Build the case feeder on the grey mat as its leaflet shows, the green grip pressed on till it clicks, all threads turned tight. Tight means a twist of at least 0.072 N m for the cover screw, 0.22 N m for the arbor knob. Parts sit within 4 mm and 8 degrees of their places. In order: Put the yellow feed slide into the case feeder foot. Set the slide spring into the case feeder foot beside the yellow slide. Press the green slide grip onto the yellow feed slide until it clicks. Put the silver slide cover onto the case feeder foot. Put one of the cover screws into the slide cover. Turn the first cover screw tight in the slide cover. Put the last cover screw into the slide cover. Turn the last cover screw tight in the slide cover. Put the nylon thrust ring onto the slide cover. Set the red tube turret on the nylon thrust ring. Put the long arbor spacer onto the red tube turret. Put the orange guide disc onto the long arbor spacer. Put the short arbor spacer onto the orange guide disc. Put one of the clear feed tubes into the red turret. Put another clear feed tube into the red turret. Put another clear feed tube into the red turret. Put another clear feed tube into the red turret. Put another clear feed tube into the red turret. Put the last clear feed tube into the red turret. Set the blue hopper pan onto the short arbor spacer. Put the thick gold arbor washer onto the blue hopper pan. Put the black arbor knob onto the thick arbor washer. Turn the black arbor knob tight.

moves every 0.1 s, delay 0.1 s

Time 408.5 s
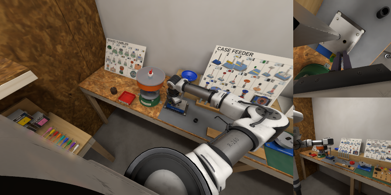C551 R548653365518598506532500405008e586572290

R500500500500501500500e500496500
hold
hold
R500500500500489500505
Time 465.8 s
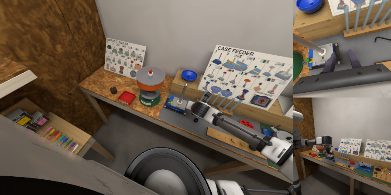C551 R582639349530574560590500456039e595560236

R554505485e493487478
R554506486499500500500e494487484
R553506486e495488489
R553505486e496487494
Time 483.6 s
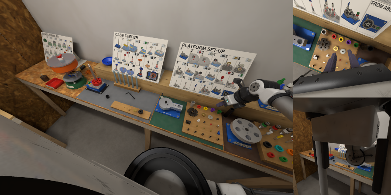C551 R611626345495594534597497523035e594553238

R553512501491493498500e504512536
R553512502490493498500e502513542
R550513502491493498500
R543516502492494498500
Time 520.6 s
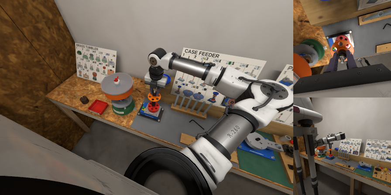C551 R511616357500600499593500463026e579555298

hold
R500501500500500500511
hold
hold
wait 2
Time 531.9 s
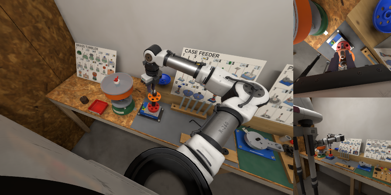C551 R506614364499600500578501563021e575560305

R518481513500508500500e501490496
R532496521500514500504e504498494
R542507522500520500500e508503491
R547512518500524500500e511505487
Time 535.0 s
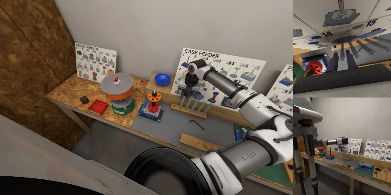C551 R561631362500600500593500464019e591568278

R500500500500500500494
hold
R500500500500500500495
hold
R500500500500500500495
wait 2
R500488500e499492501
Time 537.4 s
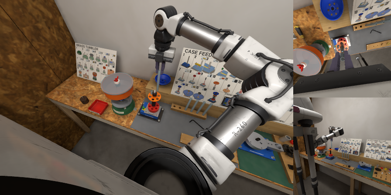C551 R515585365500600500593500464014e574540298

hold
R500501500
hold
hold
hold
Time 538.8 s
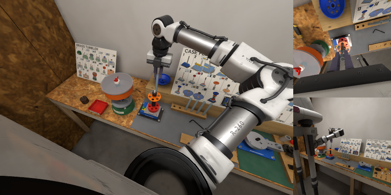C551 R514590365500600500593500464014e574542299

R500500500
hold
R500501500
R500510500
R500521500
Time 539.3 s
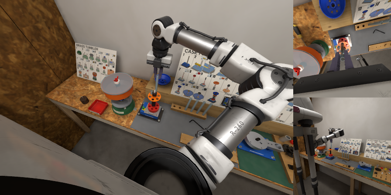C551 R515590365500600500593500464014e575543299

R500531501e503511502
R500536501
R500537500
R500534500
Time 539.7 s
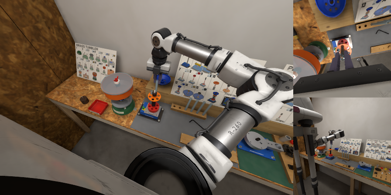C551 R515603365500600500593500464014e576549300

R500525500
R500517500
R500512500
R500510500e500500500
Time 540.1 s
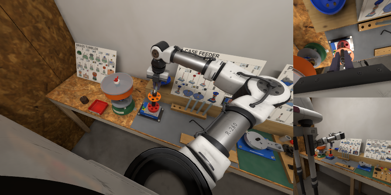C551 R515612365500600500593500464014e577553301

R500506500e499499501
hold
hold
R500500500
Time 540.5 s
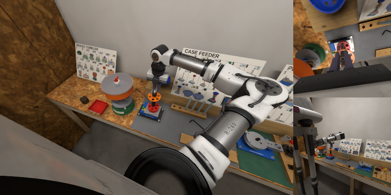C551 R514616365500600500593500464014e577554301

R500501500
R500506500
R500511500500500500510
R500509500500500500507
hold
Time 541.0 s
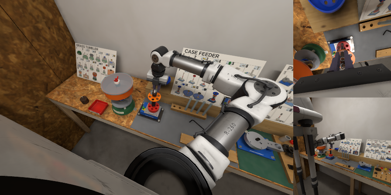C551 R515618365500600500593500464014e577555301

hold
hold
hold
hold
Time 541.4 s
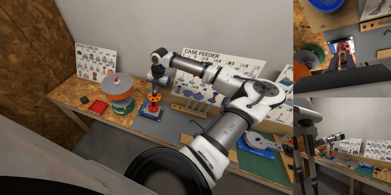C551 R515619365500600500593500464021e577556301

hold
R500489500
R500477500
R501469500
R506471499500501500500e498483495
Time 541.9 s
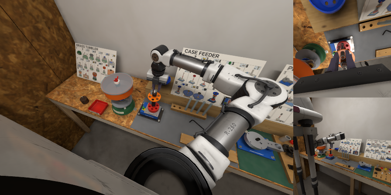C551 R514614365500600500593500464021e577554301

R520483498499503500500
R535497496500505500500
R545508495500506500500
R549513494500507500503e518508472
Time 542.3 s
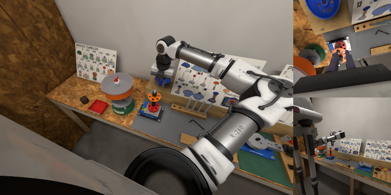C551 R524607364500600500592500460021e582551293

R550516494500507500500e517507471
R551516494500507500500e515508473
R551515494500506500500e513510475
R550515495500507500500e511510477
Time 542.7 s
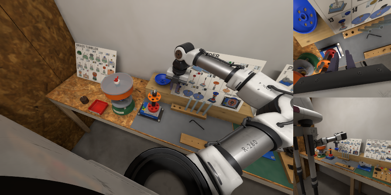C551 R545614362499600500587500451024e588555281

R549515495500507499500e510510477
R548515494500507499500e508508480
R539512495500505500500e506507484
R528508497500503500500
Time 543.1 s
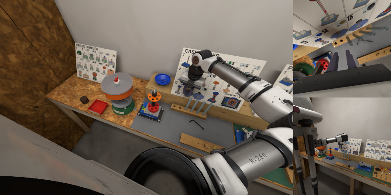C551 R565619359500600500582500443024e592559273

R515505498500502500500
hold
hold
hold
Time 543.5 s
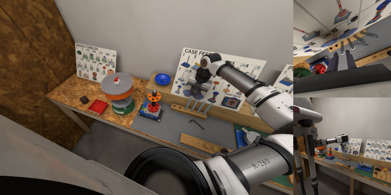C551 R570621359499600500581501441024e592560271

hold
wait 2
R500507501
R499515501
R499519500
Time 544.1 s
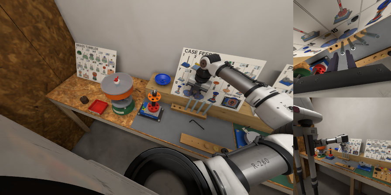C550 R570623359499600500581500441024e592560272

R500517500500500499500
R500514500
R500511500
R500506500e500500500
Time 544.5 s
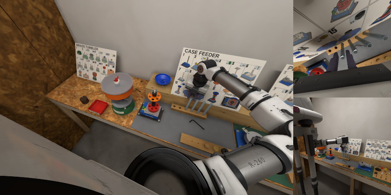C551 R570629359500600500581500441024e593564272

hold
R500500500
R500500500500500500494
hold
R500500500
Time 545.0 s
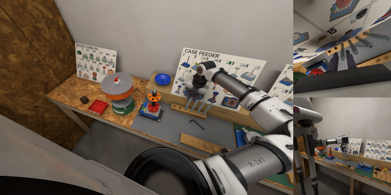C551 R570631359500600500581500441024e593564272

R500500500500500500494
R500500500500500500494
R500500500500500500494
hold
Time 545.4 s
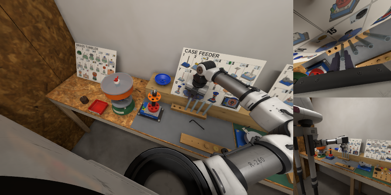C551 R570630359500600500581500441015e593564272

hold
R500500500500500500495
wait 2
R500489500
R498477500500501500500
R491468500500504500500
R482466500500508501500e496480504
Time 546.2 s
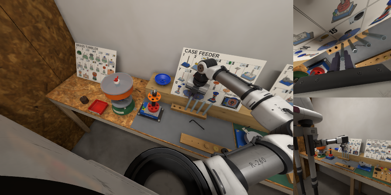C551 R570626359500600500580500441014e592562272

R472465500500512501500e494476506
R465464500500515500500
R461463500500517500500
R461462500500517500500
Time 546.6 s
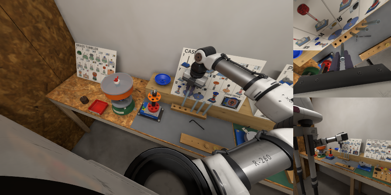C551 R560612359500600500570500429014e590553274

R461463499500517501500e487474513
R461463500500517501500e485472514
R460464500500518501500e487481516
R459465500500518500500e488490520
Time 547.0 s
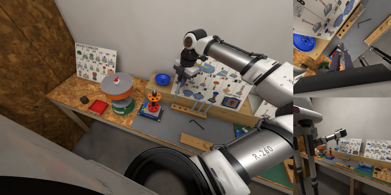C551 R542594359500600500548500412014e584541281

R456472499500520500500e485488521
R455479500500520501500e484490522
R464493500500516501500e490502520
R478505500500510501500e495508515
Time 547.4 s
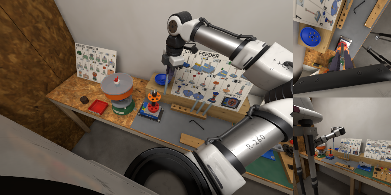C550 R524584359500600500522500402014e579538290

R490508500
R497504500500502500500
hold
hold
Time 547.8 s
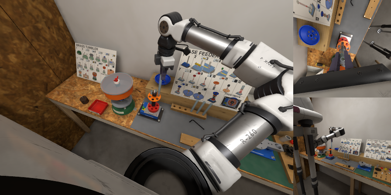C551 R520586359500600500515500401014e578540291

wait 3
R500501500
R500504501499500500500
R500509500
R500511500
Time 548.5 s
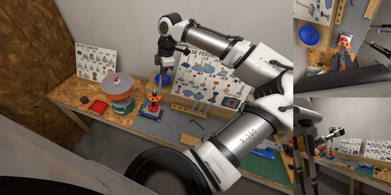C551 R520587359500600499515499401014e578540292

R500508500
hold
hold
hold
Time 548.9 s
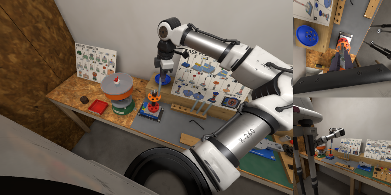C551 R520590359500600499515499401014e578541292

R500511500
R500522500
R500532500
R500536501e504514502
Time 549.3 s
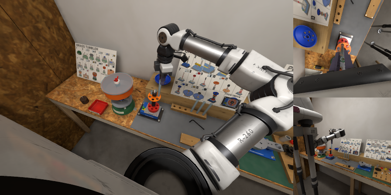C551 R520597359500600499515499401014e580545293

R500537500
R500533500
R500525500
R500517500
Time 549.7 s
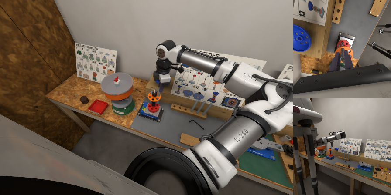C551 R520611359500600499515499401014e581551294

R500512500
R500510500
R500506500
R500502500
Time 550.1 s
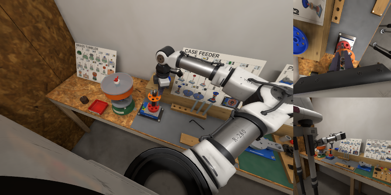C551 R520615359500600499515499401014e581553294

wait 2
R500506500
R500511500500499500510
R500509500500499500507
hold
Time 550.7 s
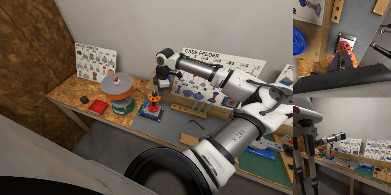C551 R520617359500600499516499401014e582555294

hold
hold
hold
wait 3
R500489500e499491498
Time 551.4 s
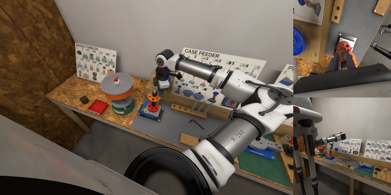C551 R520618359500600499516499401021e582555294

R500477500
R502469500
R506470499500498500500
R521483498500492500500
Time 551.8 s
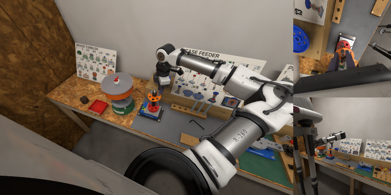C551 R520609359500600499516499401021e581550293

R537499496500486500500e514505477
R548510495500482500500e517511472
R551514495500480500503e517513470
R551515495500480500500
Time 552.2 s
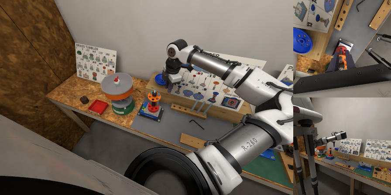C551 R536608357500600499536500407021e588554282

R552515495500480499500
R552515494500480499500
R552516494500480499500
R551516495500480500500e507511479
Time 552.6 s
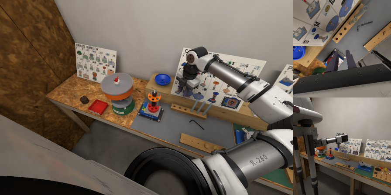C551 R557615355500600500561500421024e593561271

R549515495500481500500
R540511496500484499500
R529509496500488499500
R516505498
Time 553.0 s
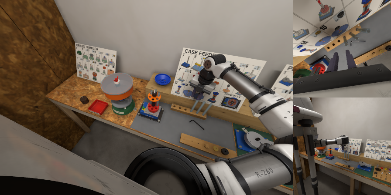C551 R575620353500600500579500439024e594565265

hold
hold
hold
hold
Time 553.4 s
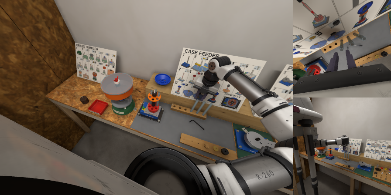C551 R578621353500600500581500441024e595565265

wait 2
R500507500
R500515501
R500519501
R500518500e500506502
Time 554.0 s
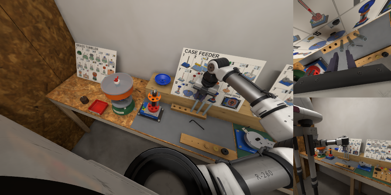C551 R578625353500600500581500441024e595568265

R500514500
R500510500
R500506500
hold
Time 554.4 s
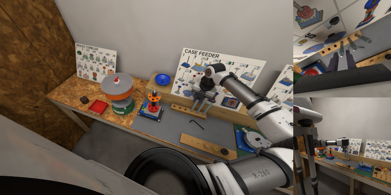C551 R578630353500600500581500441024e595570265

hold
R500500500500500500494
hold
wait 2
R500500500500500500494
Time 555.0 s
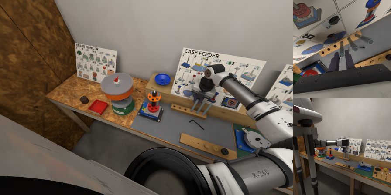C551 R578631353500600500581500441018e595570265

hold
R500500500500500500495
hold
R500500500500500500495
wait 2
R499487500
R497474499
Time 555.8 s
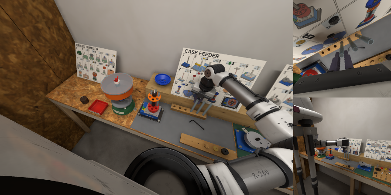C551 R578631353500600500581500441014e595569265

R486466498500503500500e498480502
R474466497500507500500
R463466495500511500500
R456466494500513501500
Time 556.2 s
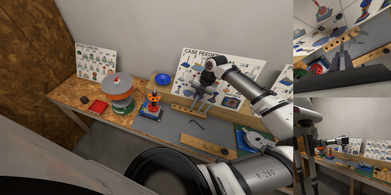C551 R572618352500600500578500437014e594563265

R452466494499513501500e494477511
R452466494499513500500e492473513
R452466494500514500500e490472514
R453466494500514501500
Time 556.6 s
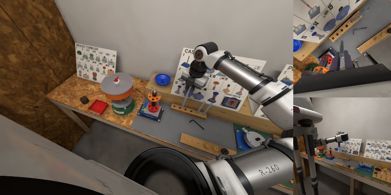C551 R554604350500600500565499424014e592554269

R453465494500514501500
R452466494500513501500
R450469494500514500500e482471519
R448474496500515500500e482479525
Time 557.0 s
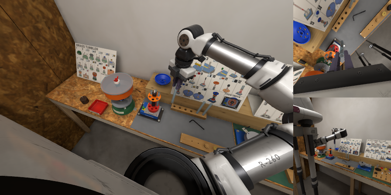C551 R534590347500600500548500413014e587543275

R445483498500516501500e481489533
R444491502500517501500e480498539
R453496513500516501500e478504542
R465500523500513501500
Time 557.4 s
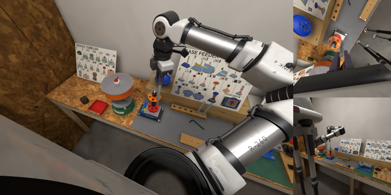C551 R509582347500600499525499403014e576537293

R483508525
R497513520500503500500
R503510511
hold
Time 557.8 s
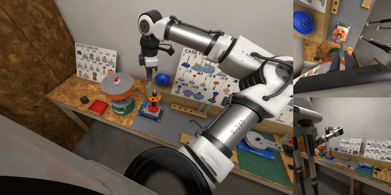C551 R503585356500600499515499401014e572539300

hold
R501500500
hold
hold
